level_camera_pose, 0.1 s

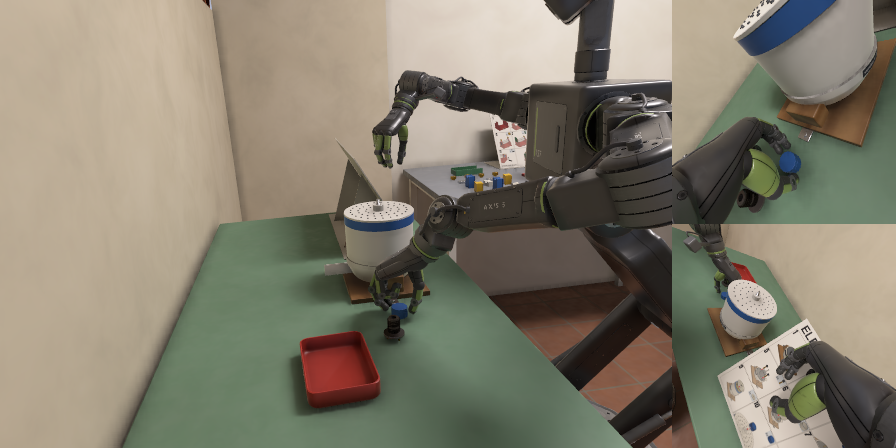R 140 226 1211, -1 100 0, -75 -1 -66, 32, tips 15 23 124, 24 70 126, 6 71 125, -10 41 66, -21 39 59. L 94 433 796, 0 100 0, 88 1 -47, 37, tips 15 -21 124, 24 -73 126, 6 -73 125, -10 -41 66, -22 -40 59. Base. Camera 457, -2 31 95, 100 7 0
R535556553499600500425499434032t500500500i500500500m500500500r500500500l500500500 L523608449500600500588501453037t500500500i500500500m500500500r500500500l500500500 B500500500

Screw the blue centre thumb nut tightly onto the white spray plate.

L523610449499600500588501453037t500501500m500499500
